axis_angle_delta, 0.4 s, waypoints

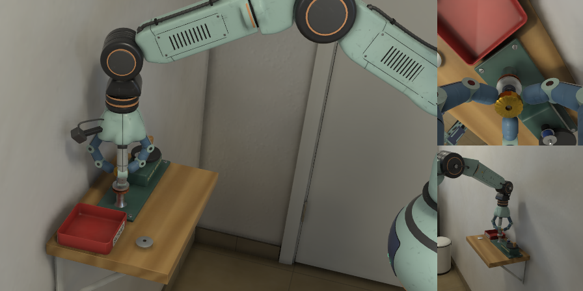R 589 217 75, 0 0 -100, 47 -88 0, 30, tips 0 -22 132, 20 12 132, -20 12 132. Camera 141 1182 780, 22 -83 -51, -95 -31 9

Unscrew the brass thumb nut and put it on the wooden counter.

position: 0.1 0.0 0.0; rotation: 0.00 0.00 -1.00 6.9; gripper: 1.0; thumb: 0.0 0.4 -0.3; index: -0.7 -0.4 -0.4; middle: 0.7 -0.5 -0.4
